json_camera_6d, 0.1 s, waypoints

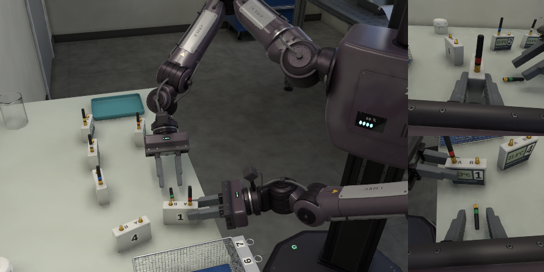R -83 115 1000, 12 96 -23, -98 9 -15, 33. L -26 169 917, -98 17 10, -1 -56 83, 25. Camera 692, 1 -83 -56
{"right": {"position": [-0.083, 0.115, 1.000], "rotation": [0.123, -0.246, -0.961, -0.984, 0.092, -0.150], "gripper": 0.033}, "left": {"position": [-0.026, 0.169, 0.917], "rotation": [-0.200, -0.811, -0.550, -0.011, -0.560, 0.829], "gripper": 0.025}}

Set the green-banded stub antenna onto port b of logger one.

{"right": {"position": [-0.083, 0.128, 1.010], "rotation": [0.127, -0.241, -0.962, -0.984, 0.095, -0.153], "gripper": 0.033}, "left": {"position": [-0.025, 0.169, 0.918], "rotation": [-0.207, -0.808, -0.551, -0.015, -0.561, 0.828], "gripper": 0.000}}
